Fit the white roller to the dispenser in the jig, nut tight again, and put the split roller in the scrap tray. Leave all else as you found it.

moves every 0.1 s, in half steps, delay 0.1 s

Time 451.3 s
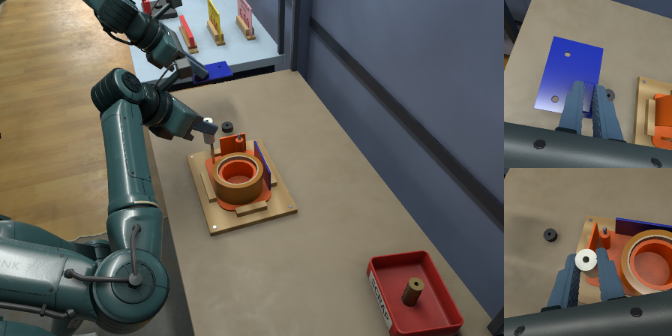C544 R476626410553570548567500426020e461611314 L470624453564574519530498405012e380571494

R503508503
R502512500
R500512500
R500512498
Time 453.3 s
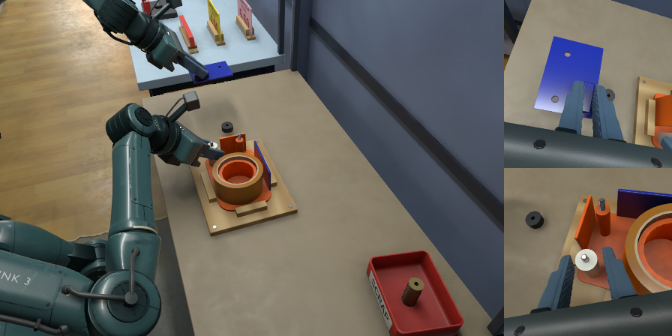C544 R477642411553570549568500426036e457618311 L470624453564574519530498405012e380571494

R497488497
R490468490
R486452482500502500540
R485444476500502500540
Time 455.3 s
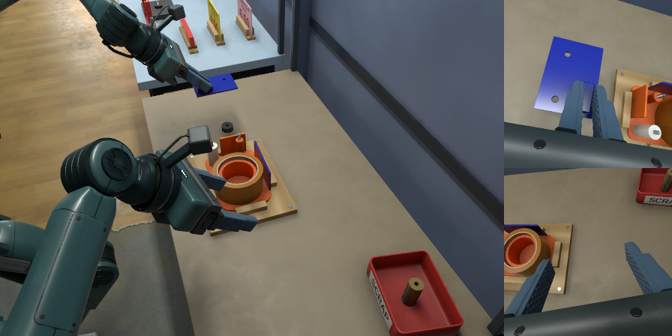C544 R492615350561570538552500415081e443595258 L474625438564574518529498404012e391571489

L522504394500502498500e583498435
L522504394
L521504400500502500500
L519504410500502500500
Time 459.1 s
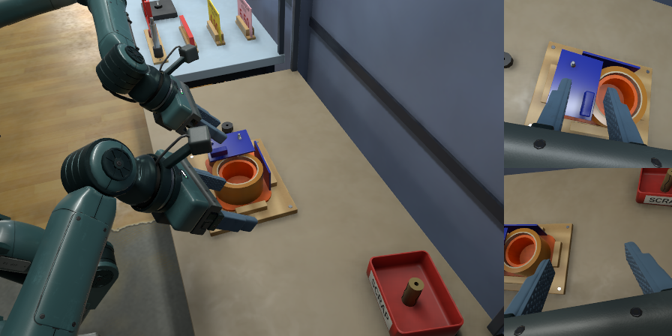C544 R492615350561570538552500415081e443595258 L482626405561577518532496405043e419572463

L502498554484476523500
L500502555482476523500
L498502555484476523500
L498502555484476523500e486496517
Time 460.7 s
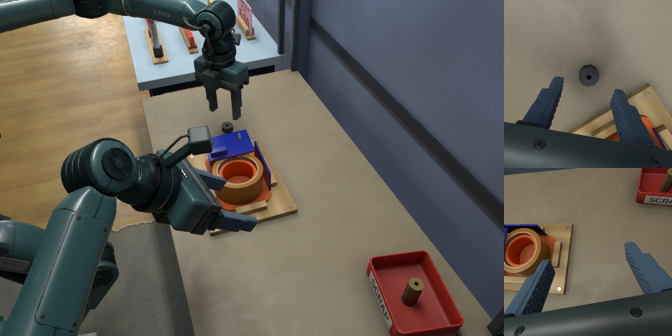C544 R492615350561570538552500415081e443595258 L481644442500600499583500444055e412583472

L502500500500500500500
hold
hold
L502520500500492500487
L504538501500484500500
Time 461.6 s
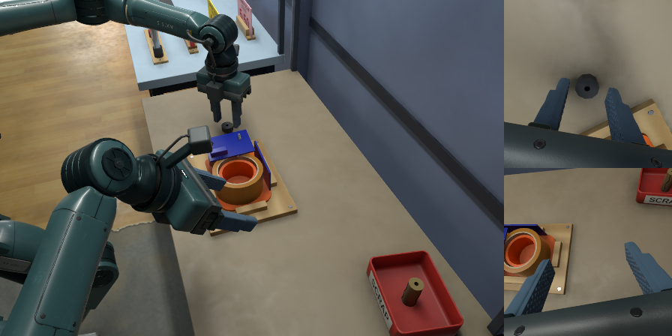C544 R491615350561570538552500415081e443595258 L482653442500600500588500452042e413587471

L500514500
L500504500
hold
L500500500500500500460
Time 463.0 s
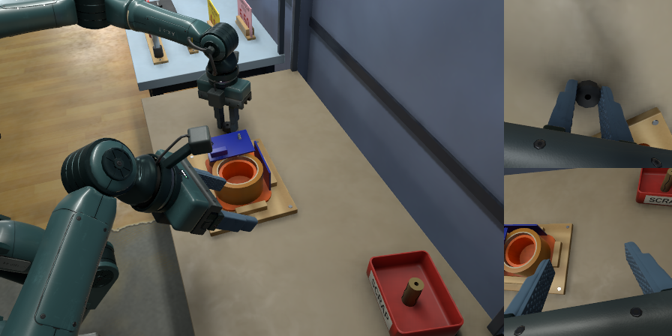C544 R492615350561570537552500415081e443595258 L482653442500600500590500456025e413587471

L499428498500464502500
L501430494500462502500
L503438486502464500500
L505452479502464500500
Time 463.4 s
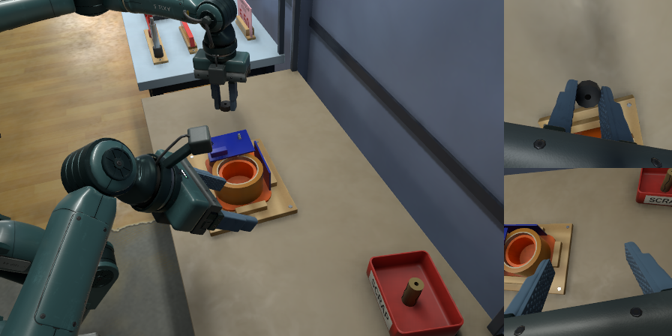C544 R492615350561570538552500415081e443595258 L482636441500600500599500485025e413579471

L507464469500462500500
L510476463500462500500
L512484458500464500500
L513492454500464502500
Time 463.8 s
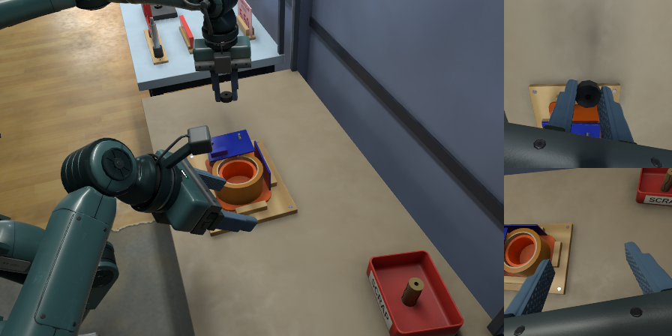C544 R492615350561570537552500415081e443595258 L484629435500600501600500510025e416576468

L516498448500462502500
L516500446500462500500
L515500446500464498500
L514502448500464500500
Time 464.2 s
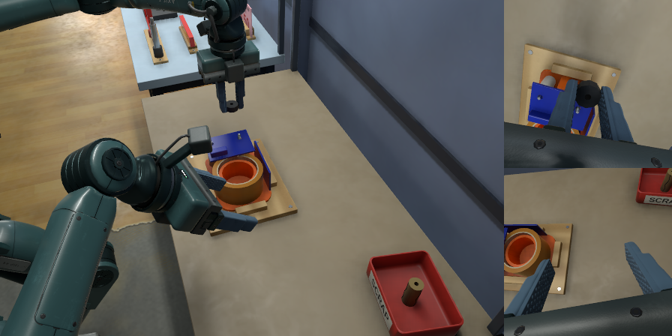C544 R492615350561570537552500415081e443595258 L487628423499600501591501541025e422576458

L515506452500464500500
L510514465500476500500
L504522482500490500500
L501516494500496500500
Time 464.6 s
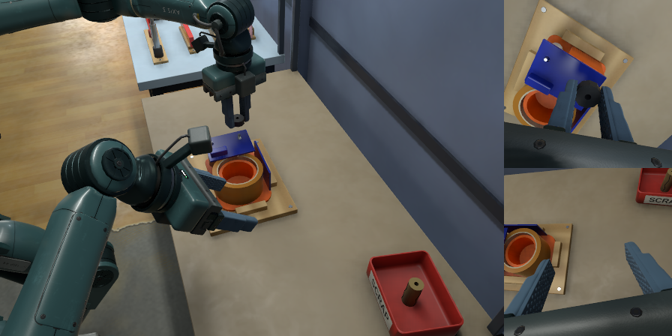C544 R492615350561570538552500415081e443595258 L490630414499600501581501559025e426577451

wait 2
L500500500
hold
L500502500
L500506498
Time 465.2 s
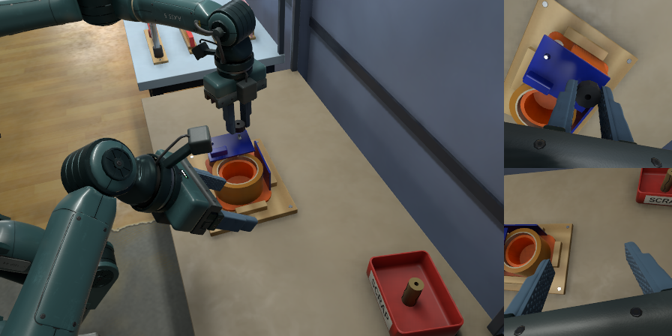C544 R492615350561570538552500415081e443595258 L490632413499600501580501560025e426577451

L502510499
L502512499500504500500
L500510500500516500500
L500506500500530500500
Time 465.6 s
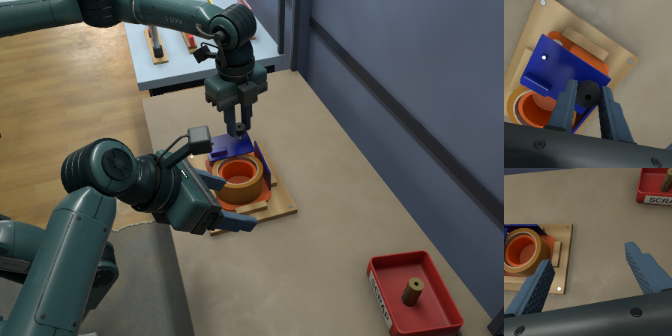C544 R492615350561570538552500415081e443595258 L490634413499600501581501559025e426578450

L500504500500538500500
L500504500500538500500
L500504500500538500500
L500502500500536500500
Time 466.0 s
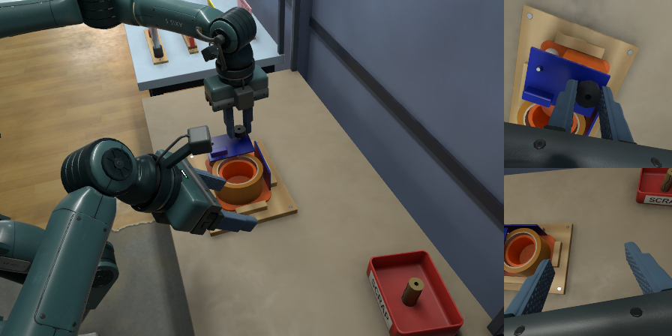C544 R492615350561570538552500415081e443595258 L490635413499600501593501536025e426579450

L500502500500522500500
hold
hold
hold
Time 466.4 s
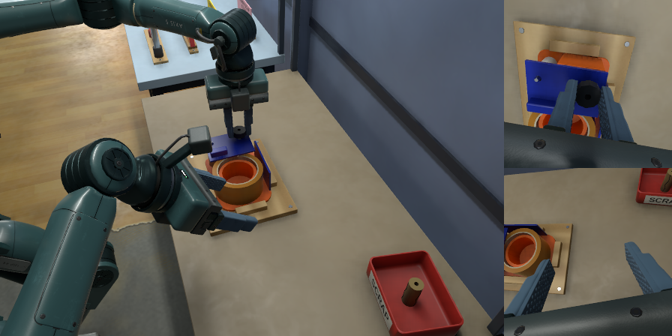C544 R492615350561570538552500415081e443595258 L490635413499600501598501520025e426579451

L500504500
L500508500500506500500
L500506500500534500500
L500504500500566502500
L500504500500590502500
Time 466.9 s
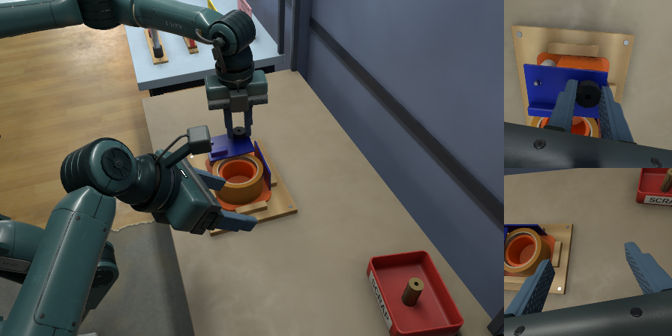C544 R491615350561570538552500415081e443595258 L490636413499600501600500509025e426579451

L500504500500604502500
L500504500500610502500
L500504500500610502500
L498504500500610502500
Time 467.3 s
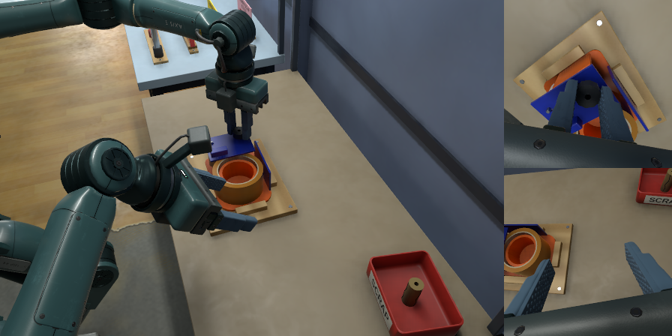C544 R491615350561570538552500415081e443595258 L490636413500600500580501439025e426579451

L498504500501612502500
L498504500501612502500
L498504500501610502500
L498504500501610502500
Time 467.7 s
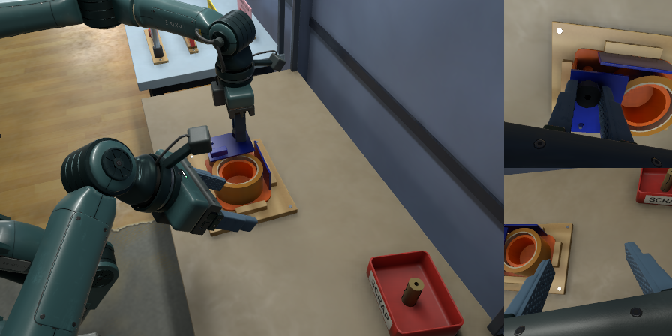C544 R491615350561570538552500415081e443595258 L490636413500600500509500400025e426579451

L498504500501610502500
L498504501501610502500
L498504501501612502500
L500504502501610502500
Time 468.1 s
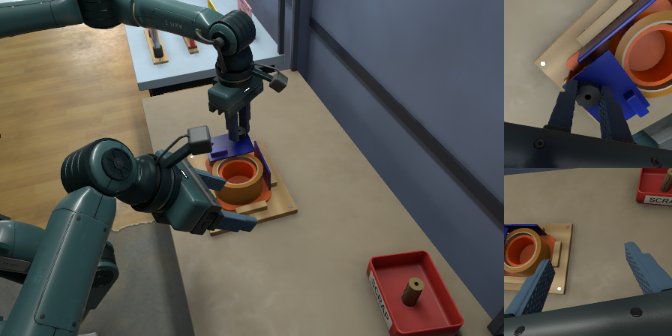C544 R491615350561570538552500415081e443595258 L490636413499600500433500426025e426579451

L500504502501610502500
L500504502500610502500
L500504502500610502500
L500504502502610500500
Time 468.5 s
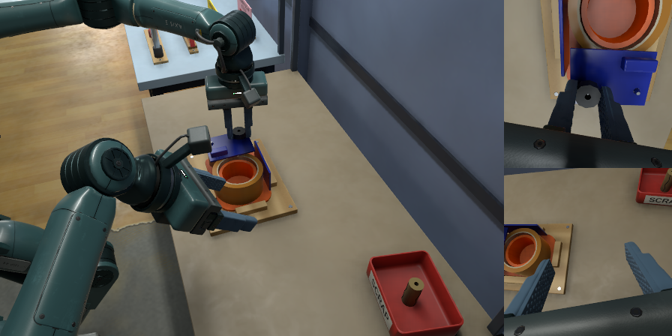C544 R491615350561570538552500415081e443595258 L490636413499600500400499500025e426579451

L500504502500612500500
L500504502500610502500
L500504502500610502500
L500504502500612502500
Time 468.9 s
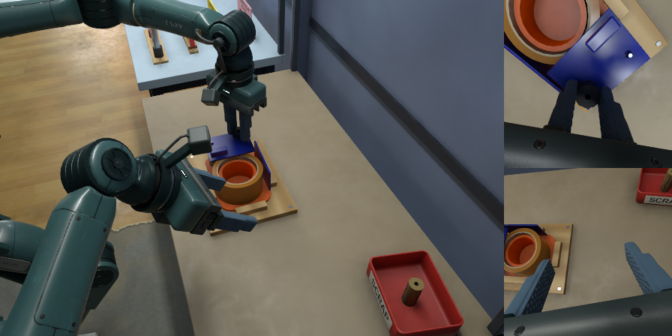C544 R491615350561570538552500415081e443595258 L490636413499600500432499574025e426579451

L500504502500610500500
L500504502500598500500
L501504502500582502514
L502504500500550502500
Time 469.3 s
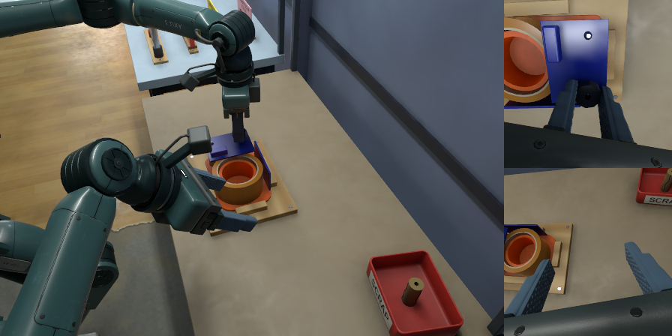C544 R491615350561570538552500415081e443595258 L490636413499600500513500599026e426579451

L500502500
hold
L500500500500494500500
L500500500500466500500
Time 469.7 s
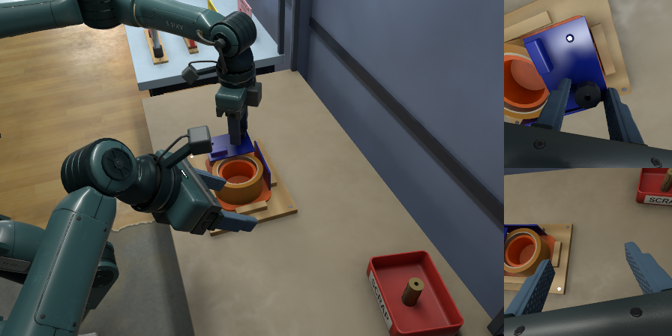C544 R492615350561570538552500415081e443595258 L490637413498600500527500596039e426579451

L500500500502432499500
L500500500502408499500
L500500500500396500500
L500500500500390500500
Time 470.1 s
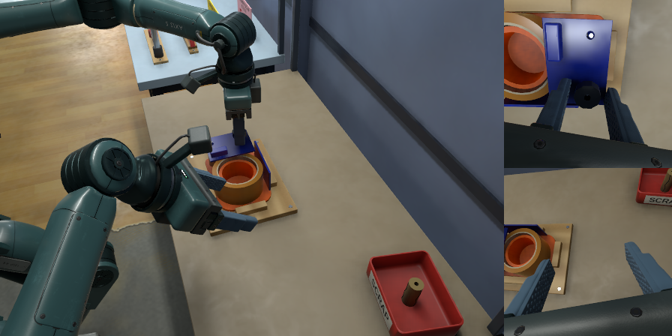C544 R492615350561570538552500415081e443595258 L490637413499600501473499596039e426579451

L500500500500388500500
L500500500500390500500
L500500500502390500500
L500500500502390500500
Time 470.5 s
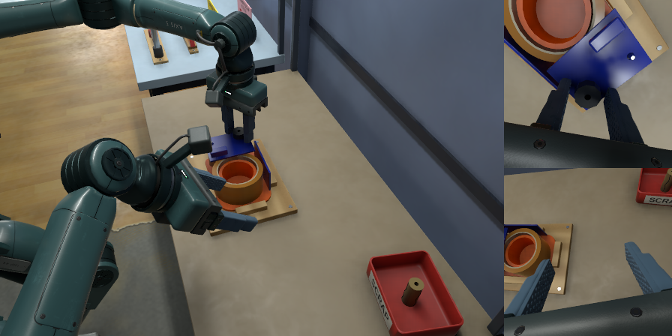C544 R492615350561570538552500415081e443595258 L490637413498600500415499553039e426579451

L500498500500390498500
L500500500500390498500
L500500500502390500500
L500500500502390500500
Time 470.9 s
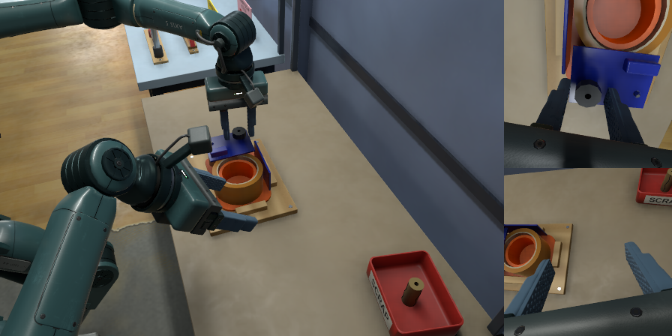C544 R492615350561570538552500415081e443595258 L490637413499600500404499473039e426579451

L500500500500390498500
L500500500500390498500
L500500500500388500500
L500500500500390500500
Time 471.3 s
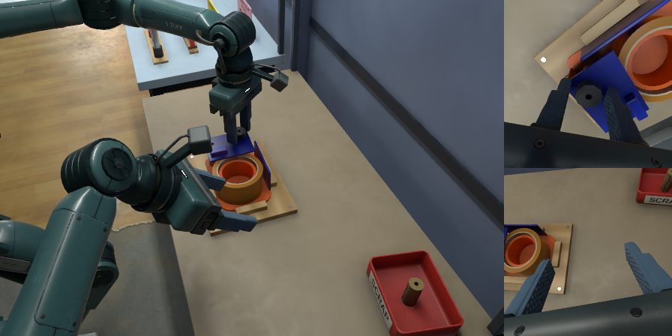C544 R492615350561570538552500415081e443595258 L490637413499600501456500410039e426579451

L500500500500390500500
L500500500502390500500
L500500500502390500500
L500500500502390500500
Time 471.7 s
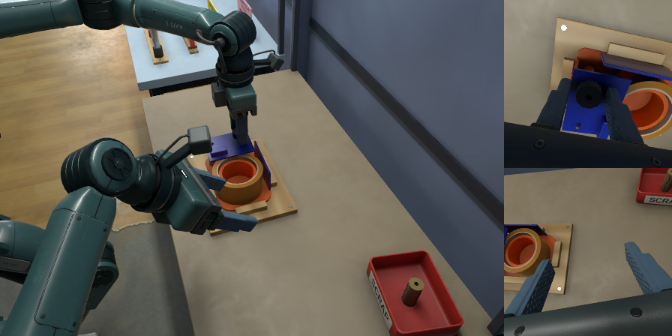C544 R492615350561570538552500415081e443595258 L490637413498600500537501407039e426579451

L500500500500388500500
L500500498500390498500
L500500500502390499500
L500500500502390500500
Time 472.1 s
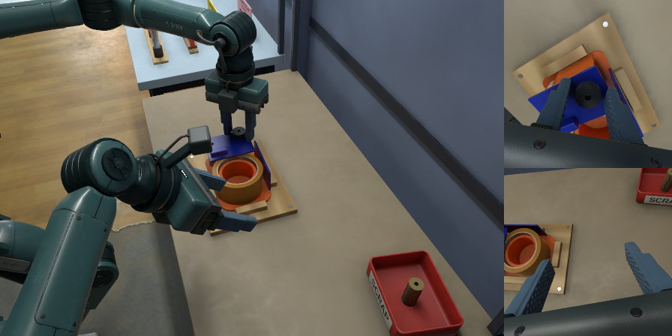C544 R492615350561570538552500415081e443595258 L490637413499600501597501475039e426580451

L500500500500392500500
L500500500500402500500
L500500500500418500500
L500500500500450500500
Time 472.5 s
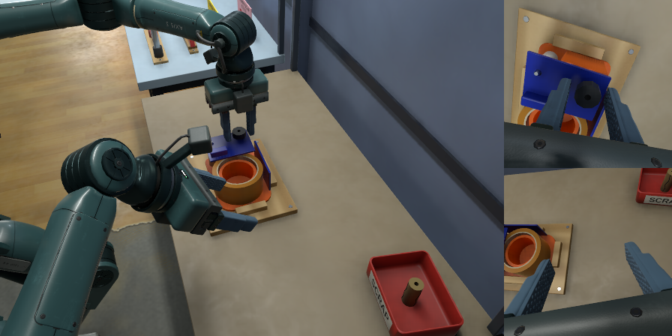C544 R492615350561570538552500415081e443595258 L490637413499600501590501543039e426580451

hold
hold
hold
L500500500500500500461
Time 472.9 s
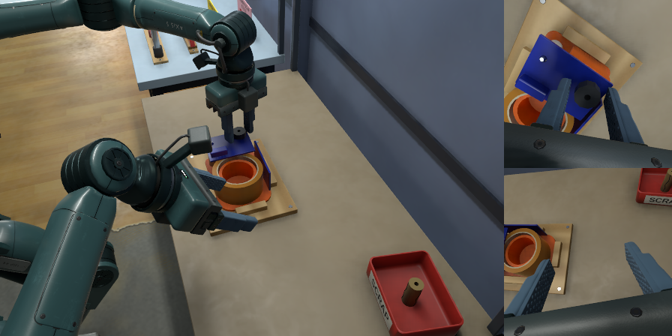C544 R492615350561570538552500415081e443595258 L490637413498600500578501562039e426580451

hold
hold
hold
hold
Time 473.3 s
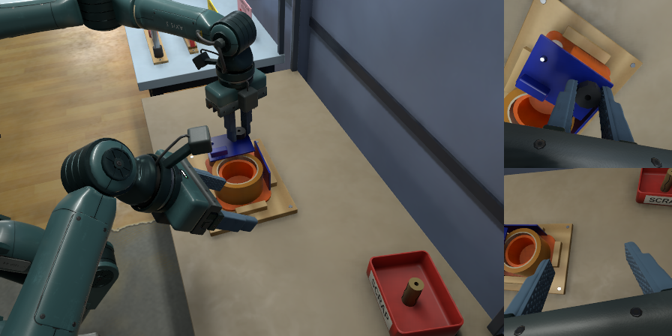C544 R491615350561570538552500415081e443595258 L490637413498600500578501562025e426580451

hold
L500500500500518500500
L500500500500548500500
L500500500500576500500
L500500500500592500500
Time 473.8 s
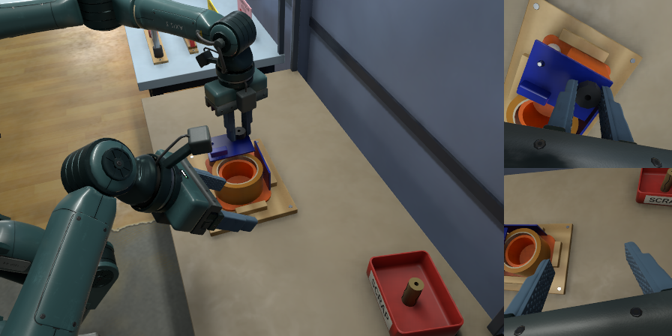C544 R492615350561570538552500415081e443595258 L490637413499600501591501541025e426580451

L500500500500600500500
L500500500500602502500
L500500500500604502500
L500500500498604501500
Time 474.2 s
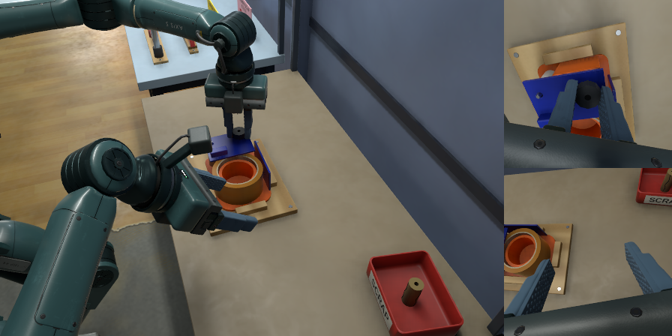C544 R492615350561570538552500415081e443595258 L490637413499600501597501477025e426580450

L498500500498602501500
L498500500500602502500
L498500500500604502500
L498500500500604502500
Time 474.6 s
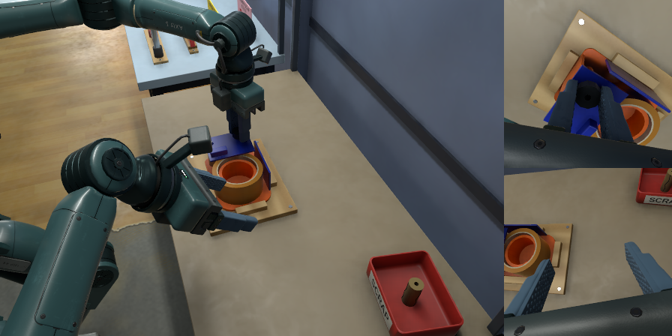C544 R492615350561570538552500415081e443595258 L490637413499600501553501415025e426579451

L498500500500602502500
L500500500500602502500
L500500500500604502500
L500500500500604502500
